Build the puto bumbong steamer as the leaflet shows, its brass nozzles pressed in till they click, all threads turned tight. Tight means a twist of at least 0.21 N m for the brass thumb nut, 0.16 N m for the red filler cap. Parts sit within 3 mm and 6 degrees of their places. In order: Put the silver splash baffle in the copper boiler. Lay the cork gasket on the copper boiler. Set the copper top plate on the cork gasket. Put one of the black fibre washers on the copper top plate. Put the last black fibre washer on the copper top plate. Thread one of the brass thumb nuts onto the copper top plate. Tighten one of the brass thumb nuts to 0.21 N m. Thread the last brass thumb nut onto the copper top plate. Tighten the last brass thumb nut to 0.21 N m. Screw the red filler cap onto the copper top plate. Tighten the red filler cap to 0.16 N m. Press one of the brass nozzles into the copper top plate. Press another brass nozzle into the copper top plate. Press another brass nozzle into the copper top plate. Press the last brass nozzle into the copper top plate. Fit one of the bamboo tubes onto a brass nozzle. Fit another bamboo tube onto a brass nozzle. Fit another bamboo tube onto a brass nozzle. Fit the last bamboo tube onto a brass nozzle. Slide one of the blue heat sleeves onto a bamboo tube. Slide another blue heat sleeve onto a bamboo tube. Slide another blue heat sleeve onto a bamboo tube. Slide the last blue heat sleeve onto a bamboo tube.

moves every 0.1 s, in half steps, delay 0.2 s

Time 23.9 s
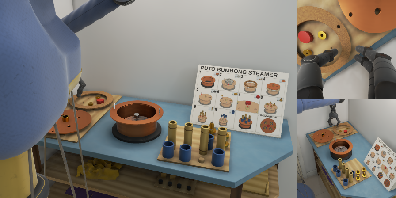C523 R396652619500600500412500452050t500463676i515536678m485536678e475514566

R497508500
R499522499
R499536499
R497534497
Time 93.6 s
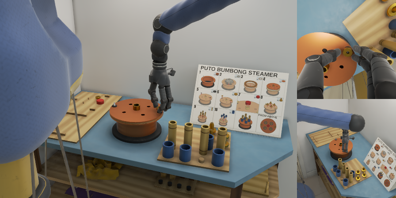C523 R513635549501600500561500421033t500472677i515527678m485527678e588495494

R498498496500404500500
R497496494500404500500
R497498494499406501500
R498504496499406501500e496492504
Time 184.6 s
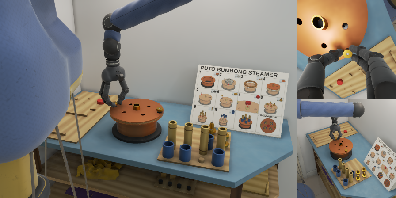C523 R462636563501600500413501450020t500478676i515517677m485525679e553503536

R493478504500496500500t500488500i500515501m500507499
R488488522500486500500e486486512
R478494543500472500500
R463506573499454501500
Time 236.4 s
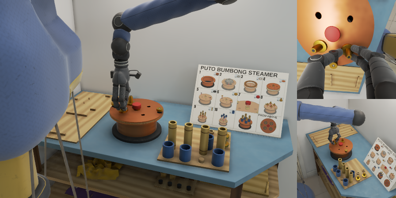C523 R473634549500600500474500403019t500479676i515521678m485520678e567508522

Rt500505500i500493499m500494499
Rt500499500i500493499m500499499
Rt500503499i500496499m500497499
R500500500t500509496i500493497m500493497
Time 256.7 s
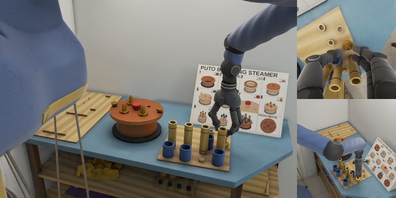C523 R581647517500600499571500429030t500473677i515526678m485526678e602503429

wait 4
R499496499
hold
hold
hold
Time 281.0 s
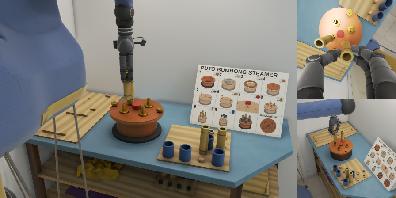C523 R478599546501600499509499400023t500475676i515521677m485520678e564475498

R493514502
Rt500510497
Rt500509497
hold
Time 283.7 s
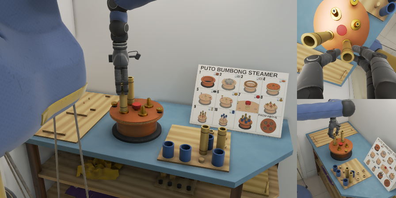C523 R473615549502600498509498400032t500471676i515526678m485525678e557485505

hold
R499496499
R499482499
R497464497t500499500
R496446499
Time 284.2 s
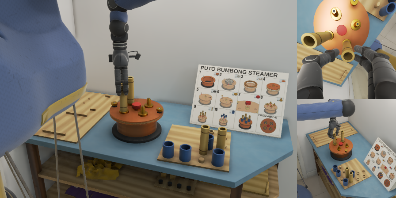C523 R473614549502600498509498400041t500468676i515531678m485532678e557485505

R497440497e504460493
R504456496499502499500
R514480491499506499500
R546494475500514500500
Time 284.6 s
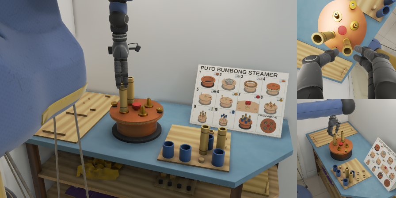C523 R473606549502600499509499400042t500467676i515531678m485532678e558478504

R582498457503524500500
R606506444503532500500e588508407
R612516441500534500500e585510402
R612522441500534500500e578518398
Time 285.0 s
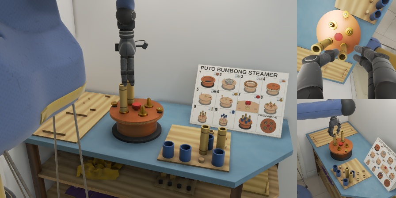C523 R481602545502600499500499400042t500467676i515531678m485532678e568477494

R610526442500534500500e575524392
R608528442500532500500e570524389
R610530442500534500500e565522382
R610534442501534499500e557524386
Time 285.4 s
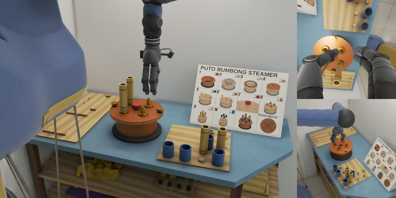C523 R509607530501600499472500404042t500467676i515531678m485532678e586480472

R609534444501532499500e548526386
R606538444501532499500e540526392
R601544444500530500500e534528395
R588538454500526500500
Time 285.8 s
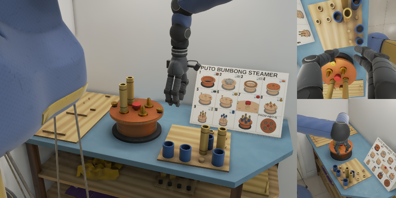C523 R534615518500600500448500414042t500467676i515531678m485532678e598484446

R570540462501522499500
R546532475501514499500
R525524485500508497500
R508514494
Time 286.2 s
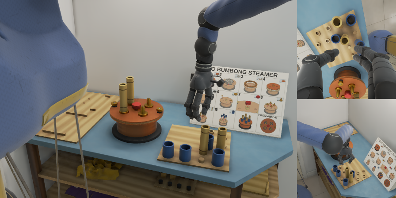C523 R554625507500600500432500427042t500467676i515531678m485532678e604490426

hold
R496496499500500500500
hold
R499500499
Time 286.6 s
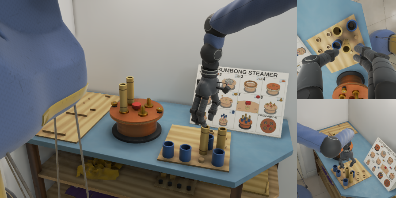C523 R558629505501600500429500429042t500467676i515531678m485532678e604492424

R501510501
R503524503
R500540500e499520507
R499550499e497522511
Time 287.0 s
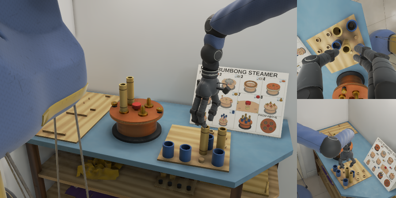C523 R558630505500600500429500429042t500467676i515531678m485532678e604492424

R499544499e497522509
R497530497e499516504
R497514497
hold
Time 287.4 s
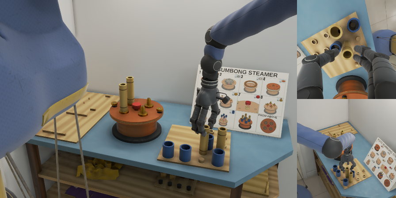C523 R559640506500600499429500429042t500467676i515531678m485532678e604496427

hold
hold
R497498500t500503500i500497500m500496500
Rt500504500i500496500m500495500
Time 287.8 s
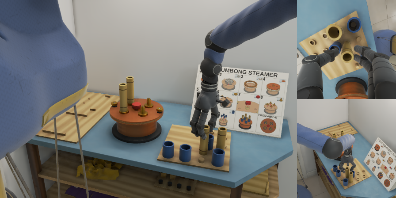C523 R559642506500600500429500429042t500467676i515531678m485532678e603497428

Rm500495500
Rt500504500i500496500m500495500
Rt500504500i500496500m500495500
Rt500504500m500495500
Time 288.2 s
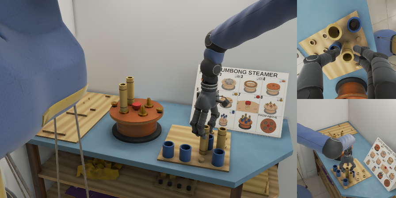C523 R559642506500600500429500429035t500470676i515527678m485527678e603497428

Rt500504500i500496500m500495500
Rt500499501i500496501m500499500
hold
Rt500503499i500499500m500497499
Rt500510497i500497498m500493498
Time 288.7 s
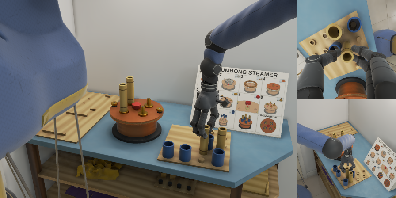C523 R559642506500600500429500429027t500474676i515523678m485523678e603497428

Ri500497498
R496494499t500510497i500495498m500492498
R496480499i500493498
R497462500t500510497i500492498m500490498
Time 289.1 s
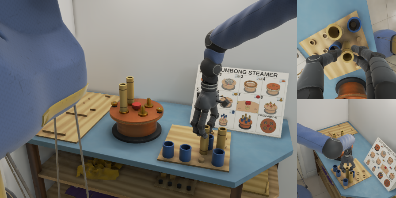C523 R559642506500600500429500429025t500475676i515523678m485522678e603497428

R497440500m500490497
R494424503t500511497
R479416519t500512496i500492497e500464506
R460418536t500513495i500490497m500489496
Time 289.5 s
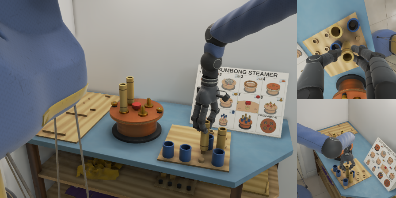C523 R559637506500600500429500429024t500475676i515522678m485521678e604494425

R442422558t500514495m500488496
R427428571e479470580
R420438578i500490496e472470593
R418442580e465474597
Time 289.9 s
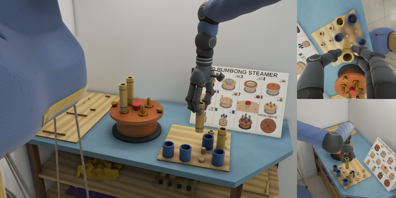C523 R551617513500600500429500429023t500476676i515522678m485521678e603487432

R417448581e460474600
R414454581e454478600
R413462583e451482594
R411468584e446488595
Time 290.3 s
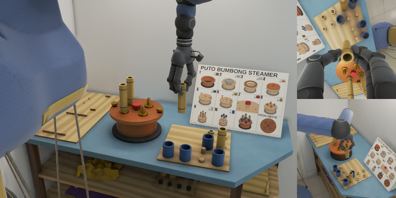C523 R534605531500600500429500429023t500476676i515522677m485521678e595480454

R414474584e441490593
R417482581501500501500e434472592
R427500568e438478579
R440510557e449498562
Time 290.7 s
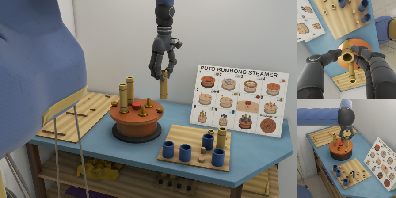C523 R515598550500600499429500429023t500476676i515522677m485521678e582475476

R463524533e470520537
R479526516e481520523
R492516503e496518507
R497504500e503512500
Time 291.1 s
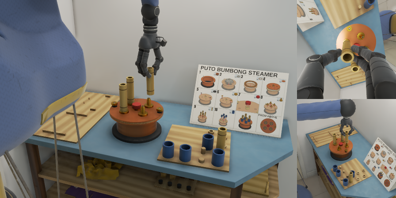C523 R503600563500600499429499429023t500476676i515522677m485521678e570474491

hold
hold
hold
hold
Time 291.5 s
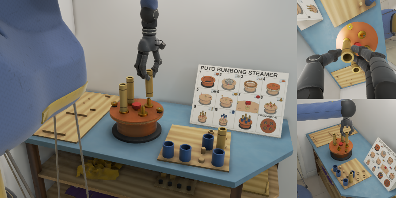C523 R502603564500600500429500429023t500476676i515522677m485521678e570475492

R499504499500500503500
R499510499502500504500
R499514499502500504500
R497512497
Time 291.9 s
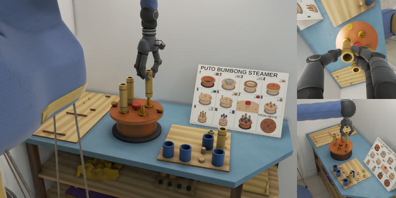C523 R502604564499600500429499429023t500476676i515522677m485521678e570476492

R496516499
R496520499
R496522499
R496522499
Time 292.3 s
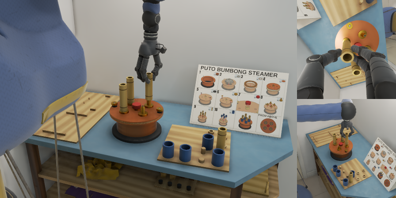C523 R502607564497600501429498429023t500476676i515522677m485521678e571479491

R499518499
R499512499
R497506500
R496504499
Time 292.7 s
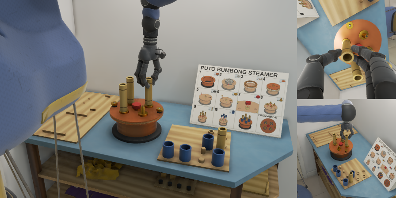C523 R502613564497600500429498429023t500476676i515522677m485521678e571482492

hold
hold
hold
Rt500507498i500495499m500494498
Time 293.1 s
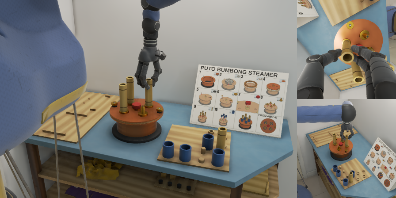C523 R502614564497600501429498429023t500476676i515522677m485521678e571483492

Rt500499500i500499500m500499500
Rt500498500i500501500m500501500
Rt500498500i500503500m500503500
Rt500497500i500504500m500504500
Rt500493500i500508500m500510500
hold
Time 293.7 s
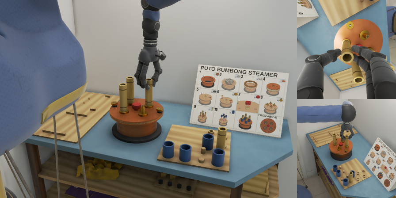C523 R502614564497600501429498429027t500473677i515523678m485523678e571483492

Rt500497500m500506499
Rt500499500
hold
R497488500
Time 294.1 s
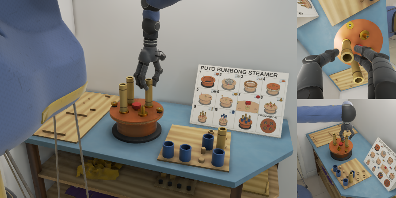C523 R502615564497600501429498429042t500467677i515531678m485532678e571483492

R499472499
R499454499e503472494
R499440499m500499500e500462494
R500446497
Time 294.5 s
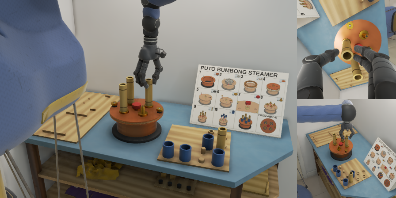C523 R502612564497600501429498429042t500467677i515531678m485532678e571482491

R504468493
R525488477
R555496451499498499500
R580502427
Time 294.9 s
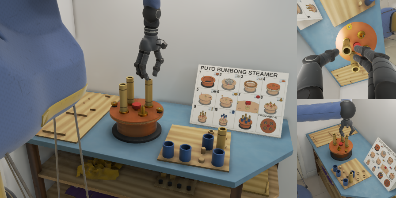C523 R503602562497600501429498429042t500467677i515531678m485531678e572475489

R591512416500496500500e566504408
R593520414500496500500e561504404
R594524416500496497500e557510402
R591528416e552518403
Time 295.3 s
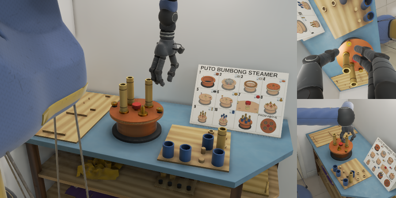C523 R519603549497600501431498428042t500467677i515531678m485531678e584475473

R591528416499498499500e549516397
R591532416499496499500e542522399
R594536416e537522397
R591536419500496497500
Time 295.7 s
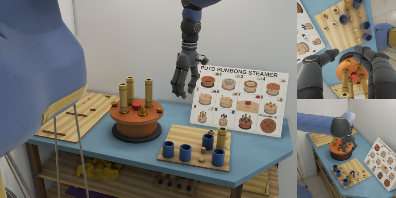C523 R543611528498600500433499426042t500467677i515531678m485531678e596477450

R586540419
R578540427499498499500e522538408
R568540438499498499500e517544419
R550536454500498497500e509536445
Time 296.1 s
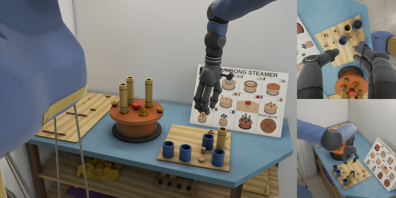C523 R563620510499600500434500424042t500467677i515531678m485531678e604482427

R529530472
R514520486
R503506494
hold
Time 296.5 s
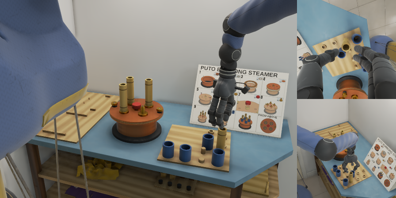C523 R573628501500600500435500424042t500467677i515531678m485531678e606489414

hold
R497496500
R500500500
R503504503
R503510503
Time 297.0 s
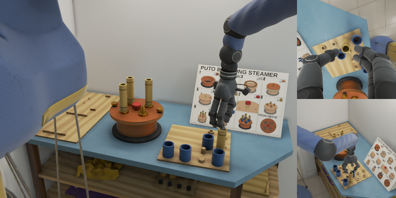C523 R573629501500600500435500424042t500467677i515531678m485531678e606489413

R501516501
R499528499
R497540500
R496544499
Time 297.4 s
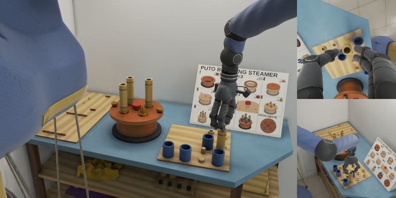C523 R575631501500600500435500424042t500467677i515531678m485531678e606491414

R496534499
R497520497e497508511
Re499498507
hold
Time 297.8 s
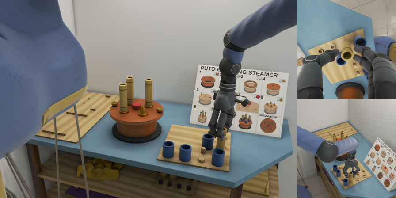C523 R574640501500600500435500424042t500467677i515531678m485531678e605495417

hold
hold
Rt500505500i500496500m500496500
R497498500
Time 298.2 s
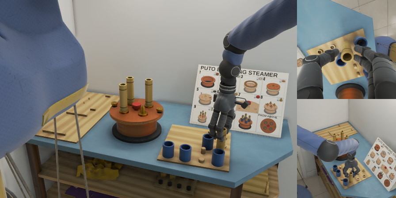C523 R574642501500600500435500424042t500467677i515531678m485531678e605495418

Rt500505500
Rt500505500i500496500m500496500
Rt500505500i500496500
Rt500505500m500496500
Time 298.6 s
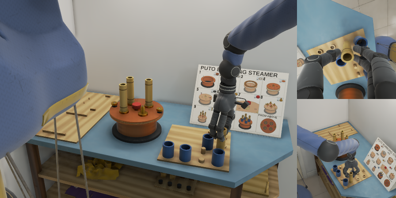C523 R574642501500600500435500424033t500472677i515527678m485528677e605495418

Rt500505500i500496500m500496500
Rt500501500i500501501m500501501
Rt500505498i500497499m500497499
Rt500511496i500492498m500493498
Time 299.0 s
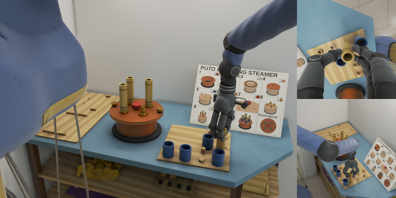C523 R574642501500600500435500424026t500476677i515524678m485525678e605495418

Rt500514494i500489496m500489496
Rt500513495
R499486499t500513495i500488496m500488496
R497470500m500489497
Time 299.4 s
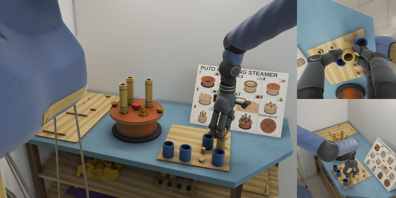C523 R574642501500600500435500424023t500478676i515524678m485524678e605495418

R497452500
R497438497
R489436503500496500500
R473448513499492499500
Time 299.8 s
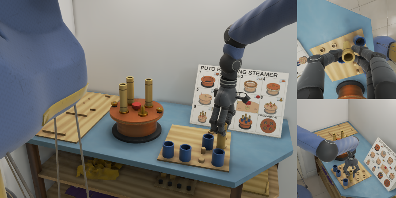C523 R575635501500600500435500424023t500478676i515524678m485524678e606492416

R448452525497484500500
R419450541499476501500e490478560
R399446550500470500500e483474581
R392448552499468499500e479476591
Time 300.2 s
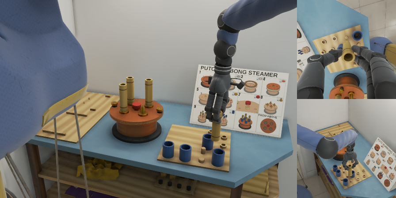C523 R567624505500600500443500418023t500478676i515524678m485524678e605488417

R391452553500466500500e475478593
R388456554499466501500e470480598
R389458552499466501500e464480598
R390462555500466500500e458480601
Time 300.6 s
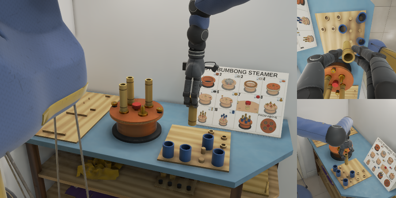C523 R544613518501600500465500406023t500478676i515524678m485524678e601482437

R390464555500466500500e456484596
R388464556500466503500e447482596
R392472552499468501500e448486592
R398474549500470500500e443488589
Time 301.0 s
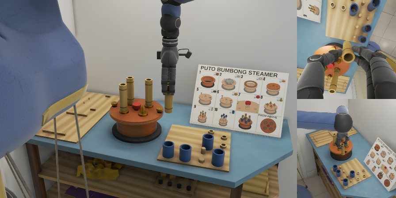C523 R520605530501600500490500400023t500478676i515524678m485524678e591477461

R412488540501474501500e452496570
R431498531501478501500
R455500521501486501500
R476508508500494500500
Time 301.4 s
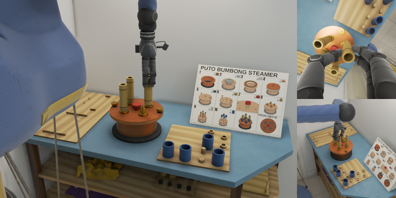C523 R499601541500600500512500401023t500478676i515524678m485524678e579474481

R492504503500498500500
hold
R496498499501500501500
hold
